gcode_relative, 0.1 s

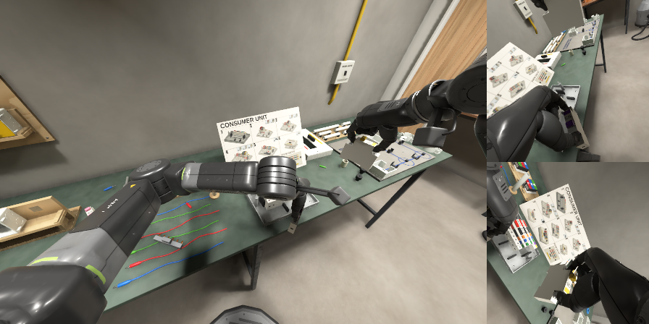R 488 -238 336, 32 -28 -91, 65 76 0, 25, tips 14 20 124, 15 75 125, 6 45 63, -10 43 56, -22 42 51. L 379 -98 170, -7 -20 -98, -94 35 0, 27, tips 14 -16 124, 15 -71 125, 7 -45 62, -10 -43 56, -22 -42 51. Base. Head 10 39. Camera 86 15 573, 75 13 -65, 17 -99 0

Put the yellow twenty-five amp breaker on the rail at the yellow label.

T1 G91 G1 X-0.4 Y-0.4 Z0.1 A0.0 B0.0 C0.0 S9.4
T2 G91 G1 X-0.3 Y-0.3 Z0.1 A0.0 B0.0 C0.0 S11.4
M100 (base) 4.8 -20.5 2.5
